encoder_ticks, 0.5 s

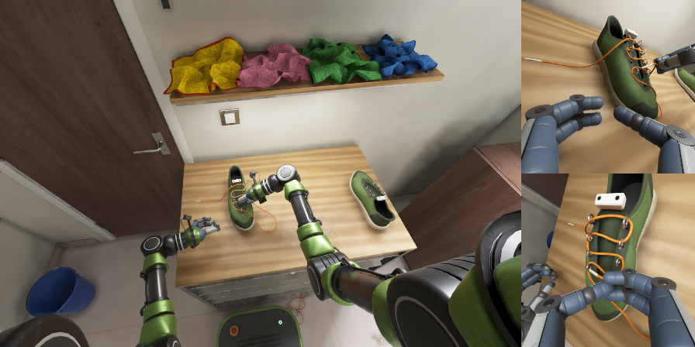R joints -5 13 79 65 -91 68, 567 -14 984, 22 47 -86, 39 -84 -37, 0, tips 0 -3 126, 12 3 129, -12 2 128. L joints 16 -6 82 83 -90 26, 508 124 954, 65 -57 -50, -40 -82 41, 13, tips 0 15 129, 12 -14 131, -12 -15 131. Torso joints 790. Base. Camera 107 -11 1787, 59 -9 -80, -15 -99 0
1989,2198,2947,2789,1011,2821,0,0,-3,126,12,3,129,-12,2,128,2230,1980,2985,2991,1019,2344,13,0,15,129,12,-14,131,-12,-15,131,790,0,0,2048

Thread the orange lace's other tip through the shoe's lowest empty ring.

1985,2199,2941,2789,1017,2818,0,0,6,120,12,-5,124,-12,-5,124,2230,1980,2984,2992,1019,2344,13,0,15,129,12,-14,130,-12,-14,130,790,0,0,2048
